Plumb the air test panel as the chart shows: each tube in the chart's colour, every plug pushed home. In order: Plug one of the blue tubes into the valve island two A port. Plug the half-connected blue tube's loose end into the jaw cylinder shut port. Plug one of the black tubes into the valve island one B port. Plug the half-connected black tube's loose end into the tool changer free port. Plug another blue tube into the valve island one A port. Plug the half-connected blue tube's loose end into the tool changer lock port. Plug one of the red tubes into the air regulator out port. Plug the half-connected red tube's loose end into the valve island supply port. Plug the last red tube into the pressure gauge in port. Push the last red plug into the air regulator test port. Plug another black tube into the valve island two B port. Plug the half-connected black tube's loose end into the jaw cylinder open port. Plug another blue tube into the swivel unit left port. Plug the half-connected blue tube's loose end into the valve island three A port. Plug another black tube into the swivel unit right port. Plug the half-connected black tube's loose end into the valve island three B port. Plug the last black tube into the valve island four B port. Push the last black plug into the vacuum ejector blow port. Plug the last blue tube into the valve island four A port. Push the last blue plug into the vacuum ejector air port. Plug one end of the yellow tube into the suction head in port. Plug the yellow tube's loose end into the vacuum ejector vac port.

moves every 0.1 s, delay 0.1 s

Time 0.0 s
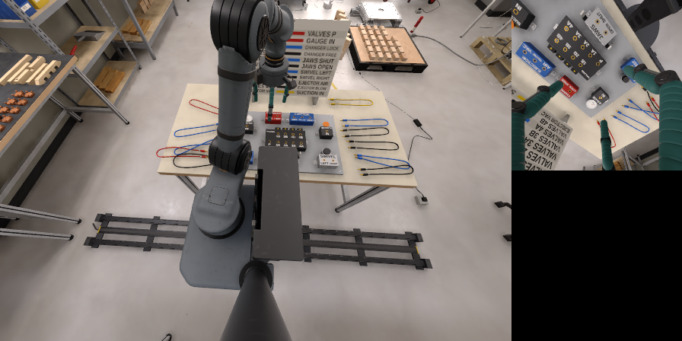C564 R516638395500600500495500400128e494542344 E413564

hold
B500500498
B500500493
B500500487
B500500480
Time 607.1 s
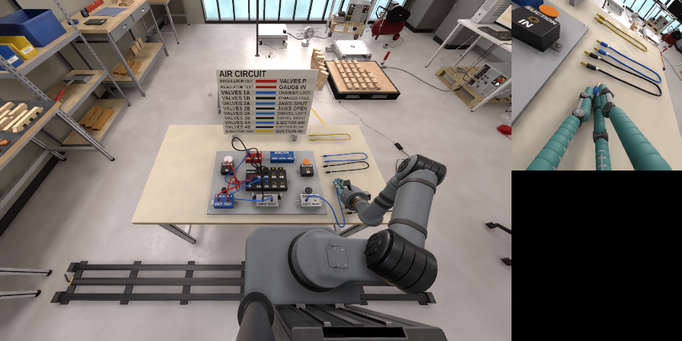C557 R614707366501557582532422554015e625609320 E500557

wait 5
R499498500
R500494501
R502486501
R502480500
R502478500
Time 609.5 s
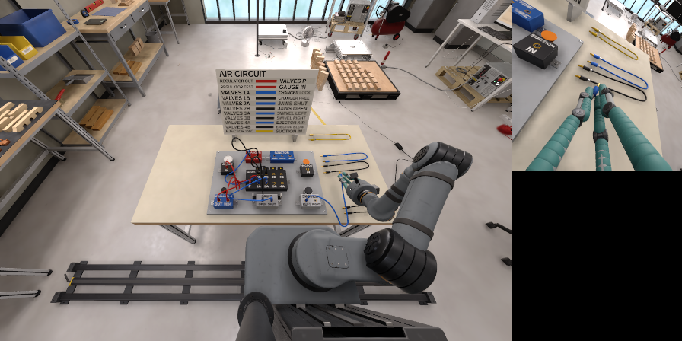C557 R615692367501557582532422554015e624593318 E500557

R500463500e491460487
R500458500e485456479
R500456500e480453473
R499457500e477454468
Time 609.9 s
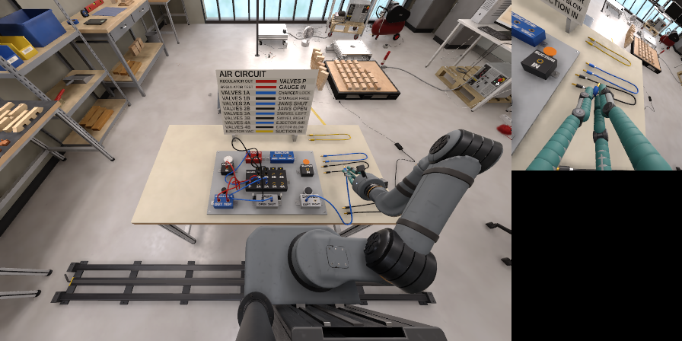C557 R615676367501557582532422554015e620576313 E500557

R495461500498501501500e472459471
R490468500496501502500e470463473
R482477501492501503500e466466477
R474486501488502504500e463471483
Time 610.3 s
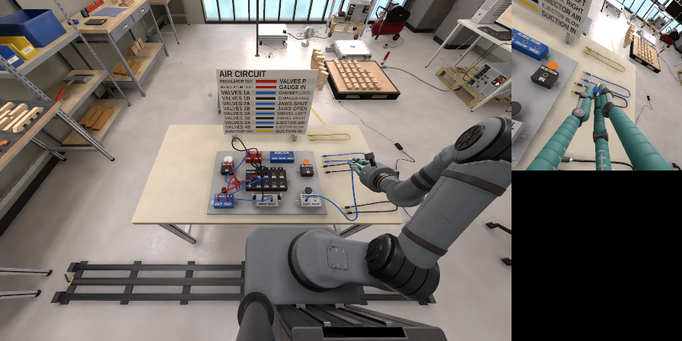C557 R613660366501560580534424556015e608557300 E500557

R468493500485503506500e465476489
R464498500483503506500e468480493
R464500500483503506500e473486497
R466500499484503506500e479490503
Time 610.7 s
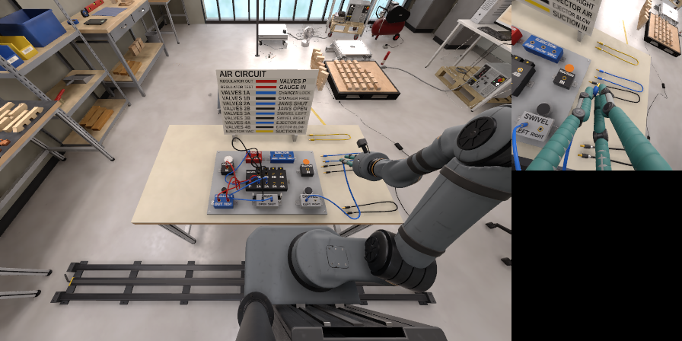C557 R600656366498575566541440569015e593546294 E500557

R474500499487503505500
R483501500491502503500
R486502500493502503500
R485501500493502503500
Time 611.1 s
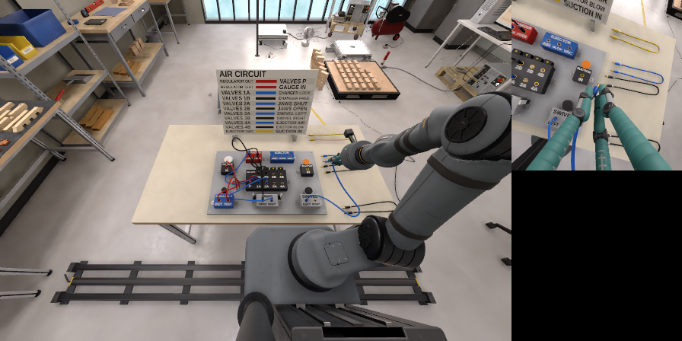C557 R587655366494586550548458577015e585542298 E500557

R485501499493501502500
R484501500493501502500e487498509
R484501500492502503500e488499509
R484501499491502503500e486498512
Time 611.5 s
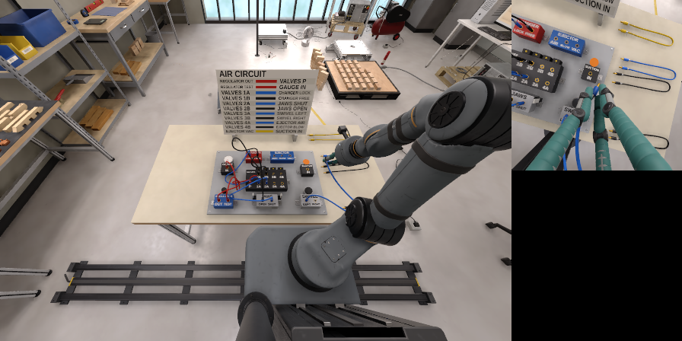C557 R582655366492590543550466580015e580540301 E500557

R483501499491502503500e484498513
R480501499490502503500e482499515
R473501498487503504500
R466502498484504505500
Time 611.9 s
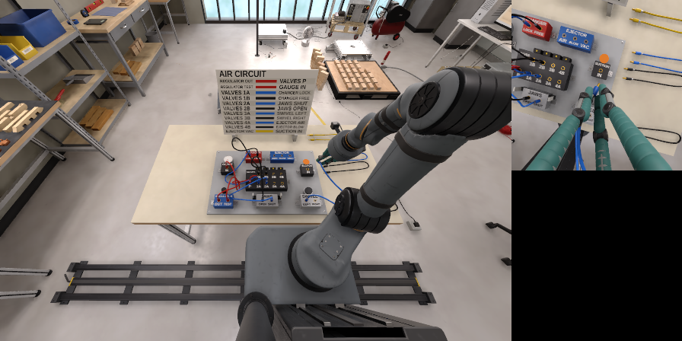C557 R572655366488595529554482582015e571540309 E500557

R463502499483504506500
R463502499482503506500
R463501498482503506500
R462501498483503507500
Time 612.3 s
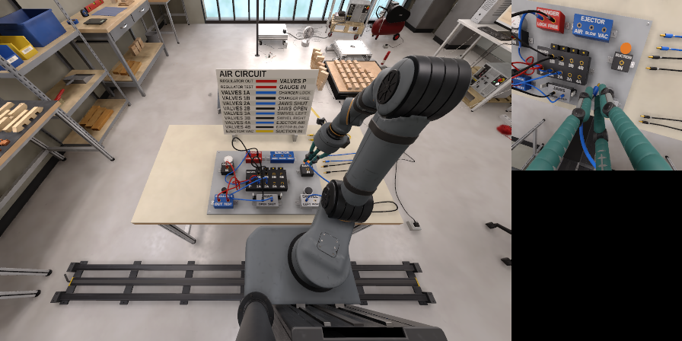C557 R559656365482598507559505581015e566541319 E500557

R462502499484503507500
R463502499484504507500
R463503499483504507500
R465505499484503507500
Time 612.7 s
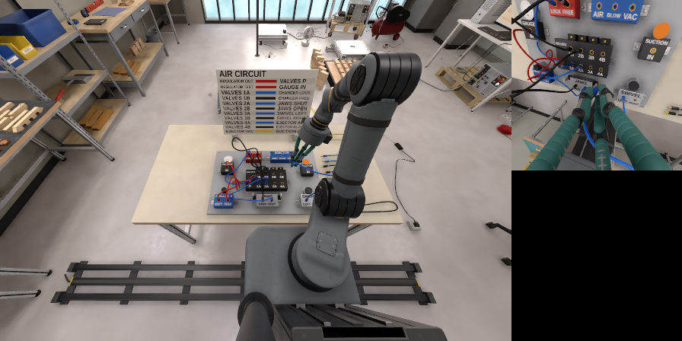C557 R542656364473595483561531573015e560546333 E500557

R471512499487502505500
R478520498491502504500
R487528499495502503500
R494535500
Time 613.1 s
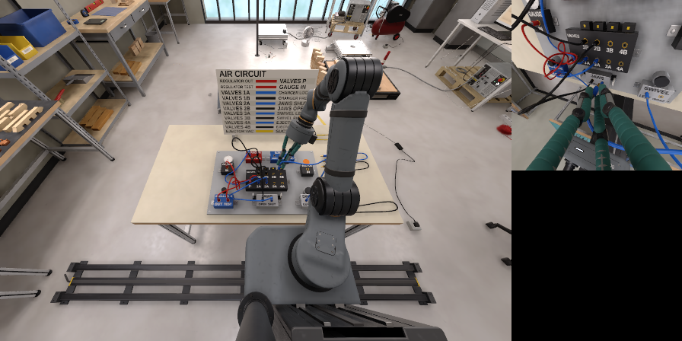C557 R529663363464586464560551562015e556558351 E500557

R498537500500501500500
R500536500
R501530500
R501523500
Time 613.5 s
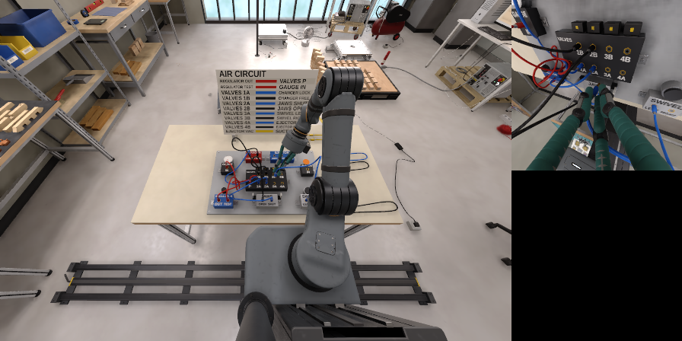C557 R527677363463585463560552560015e555565358 E500557

R500515500501500500500
R500509500
hold
hold
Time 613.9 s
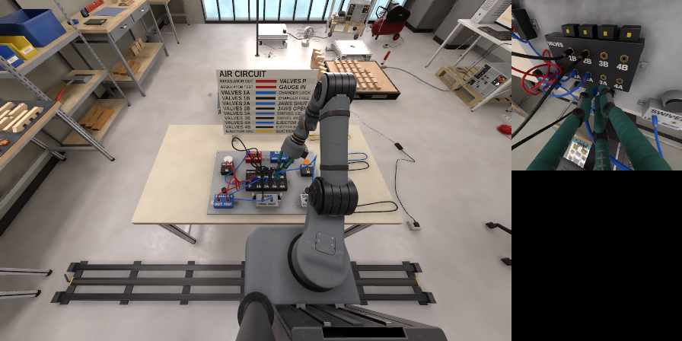C557 R528685363463586464560552561015e555570362 E500557

hold
hold
hold
hold
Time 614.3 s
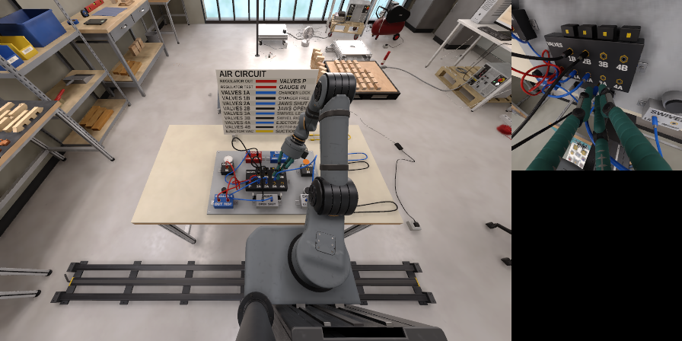C557 R528685363463586464560551561015e555570361 E500557

hold
R500503501
R501506502
R501509502499500500500
R501510501
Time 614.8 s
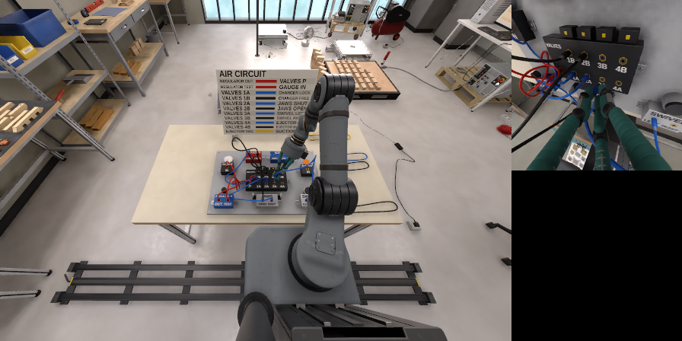C557 R528687364463586464560552561015e555571362 E500557

R500509500
R499507499
R499507498
R499506498500500500500
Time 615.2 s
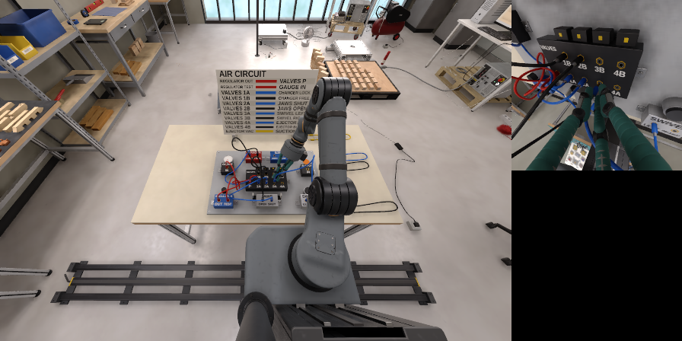C557 R528691364463585463560552561015e555575364 E500557

R500504500
R500503500
hold
hold
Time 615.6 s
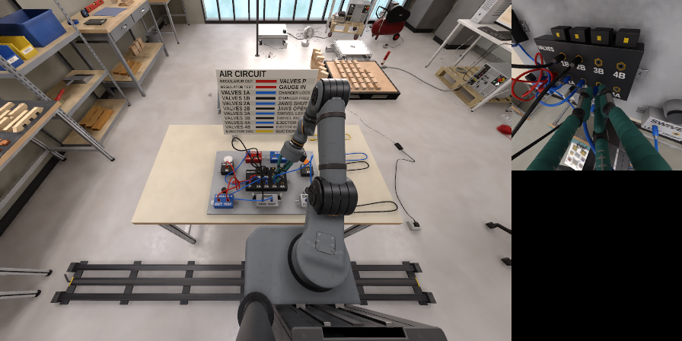C557 R528692364463585463560552561015e555576365 E500557

hold
hold
R500502500
R500503500
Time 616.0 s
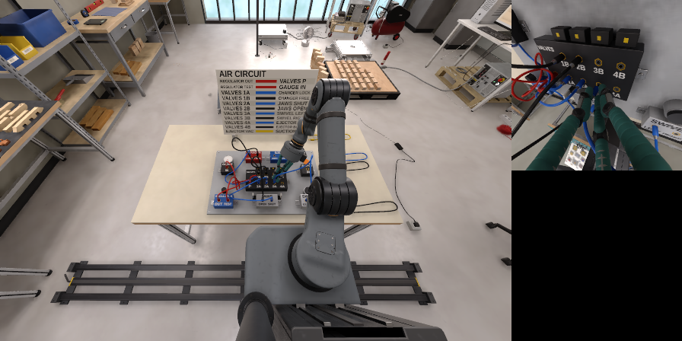C557 R528692364463585463560552560015e555576365 E500557

R500506501
R500508501
R500509501
R500509501
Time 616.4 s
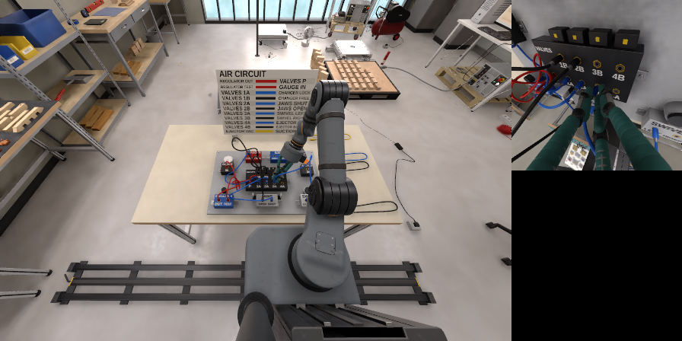C557 R528694364463585462560553560015e555578367 E500557

R500510500
R500509500
hold
hold
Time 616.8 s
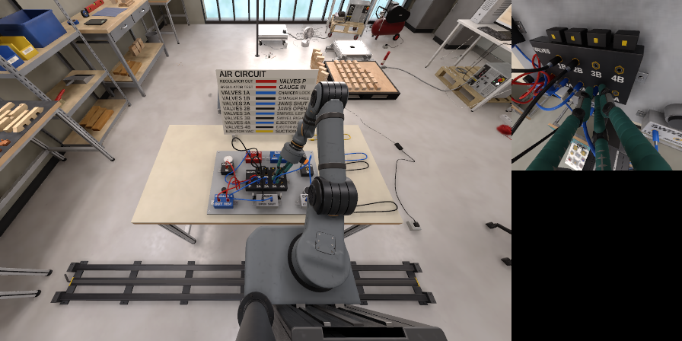C557 R528695364462585463560553560015e556579367 E500557

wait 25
R500504501
R500501500501499499510
R500500500501499499509
hold
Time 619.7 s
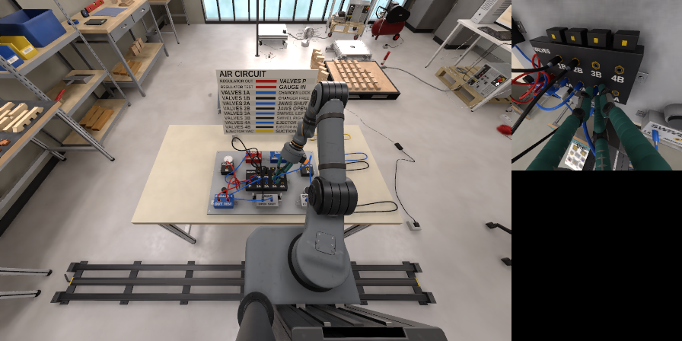C557 R528695364462585463560553560015e556579367 E500557

hold
hold
R500499501
R501497502
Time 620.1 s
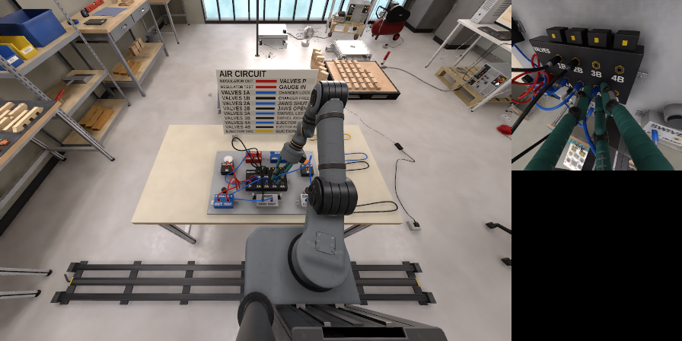C557 R528695364463585463560552561024e555578366 E500557

R503492504
R505487505
R507481506
R507475506
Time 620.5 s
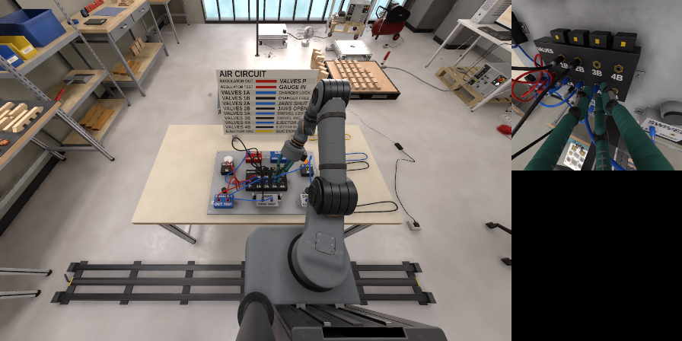C557 R529691365463585463560552561024e556576365 E500557

R506468505
R504464504
R502461502499500500500
R501460501
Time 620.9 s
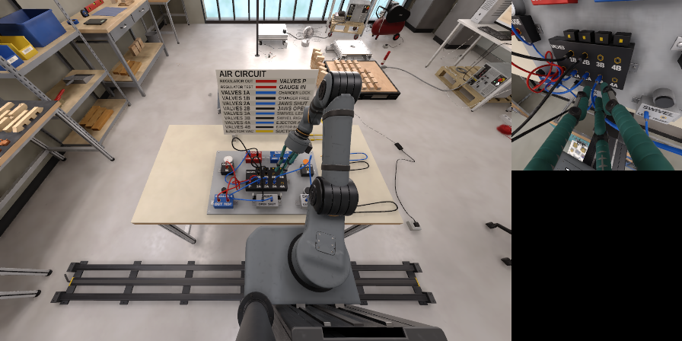C557 R532676368463586464560552561024e558565357 E500557

R500459500
R500458499
R500457499
R500458500
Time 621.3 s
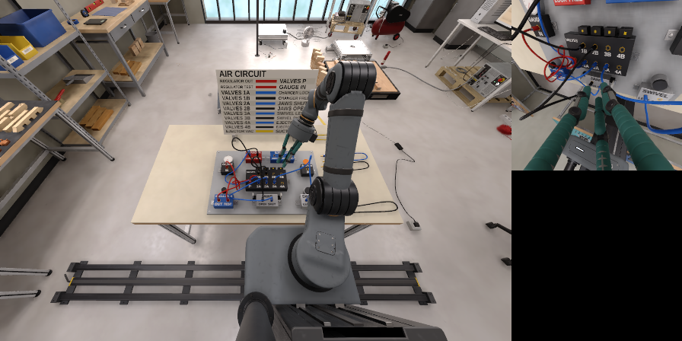C557 R532660368463586464560551561024e557557350 E500557

R499458500
R499459500
R499464500
R499471500
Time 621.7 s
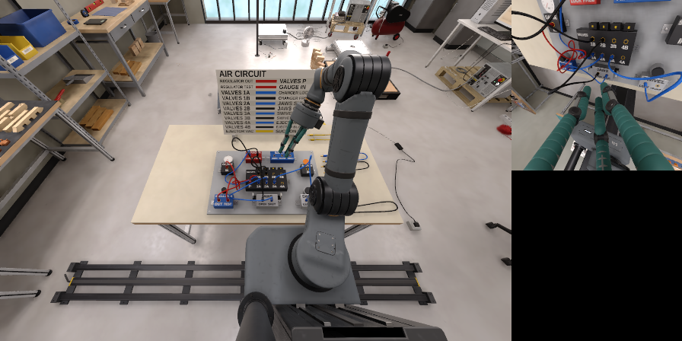C557 R532639368463586464560551561024e557550341 E500557

R499480500
R500487500
R500494500
hold
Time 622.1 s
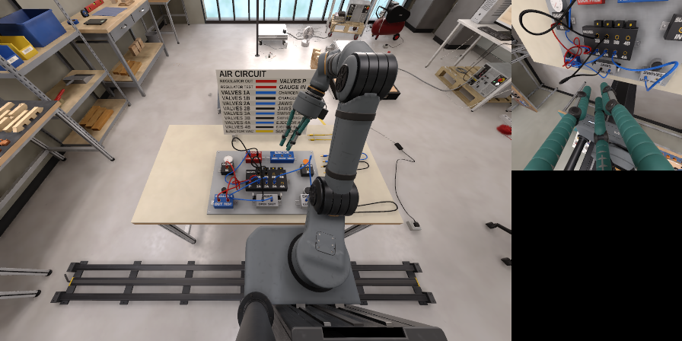C557 R532631368463586463560552561024e557549339 E500557

hold
B500498500
B500490500
B500475500
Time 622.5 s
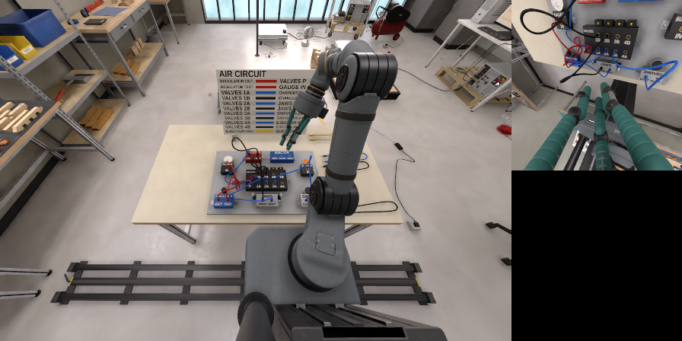C557 R532631368463585463560552561024e558549339 E500557

B500461500
B499453499
B499454499
R499499499 B500463500
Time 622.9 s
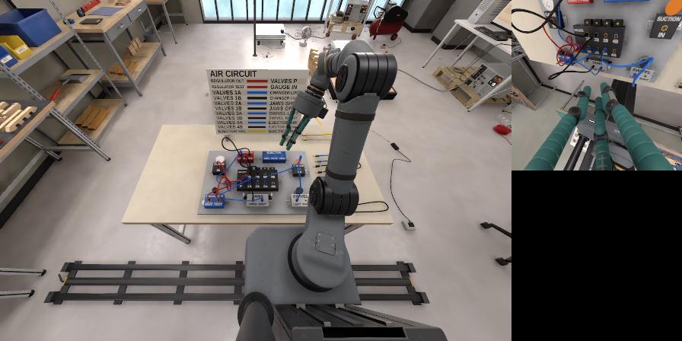C557 R532631368463585463560552561024e559549339 E500557

B500479500
hold
hold
hold
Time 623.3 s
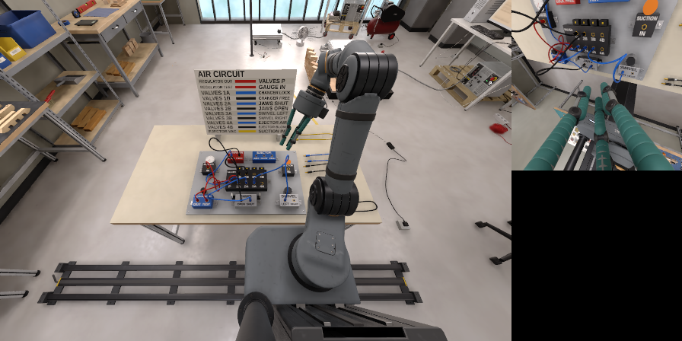C557 R532631368463585463560553561024e556549339 E500557

hold
hold
hold
hold
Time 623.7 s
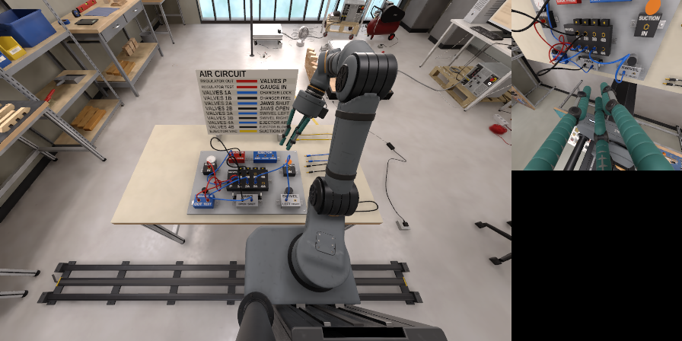C557 R532631368463585463560552561024e556549339 E500557

hold
hold
hold
R502501499501499501500
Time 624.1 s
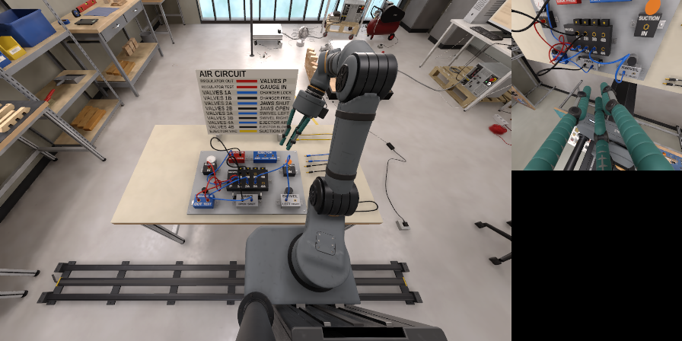C557 R532631368463585463560552561024e557549339 E500557

R503501498503497502500
R507502496506494503500
R510503494508492504500
R513504493510491505500
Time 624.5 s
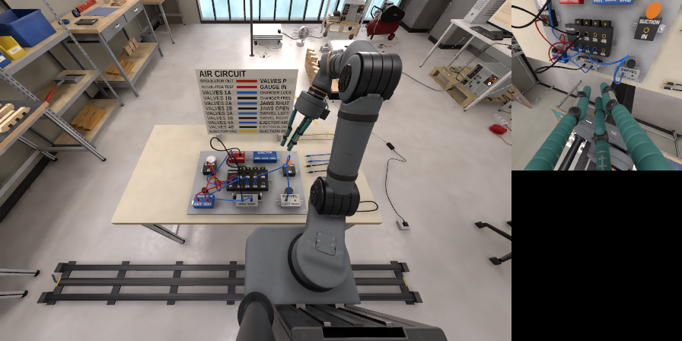C557 R533632367463586465555551566024e558548337 E500557

R514504493512489505500
R515504492513488506500
R515504492513488506500
R515504492512488506500
